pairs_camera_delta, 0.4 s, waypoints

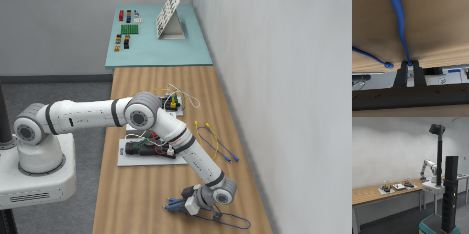R -15 316 1502, -78 34 53, -34 47 -81, 11. Base. Camera 1051, 1 -86 -51

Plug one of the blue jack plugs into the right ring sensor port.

position x=+1 y=-56 z=-26 rotation rx=+3.8 ry=-1.1 rz=-3.6 grip=-11
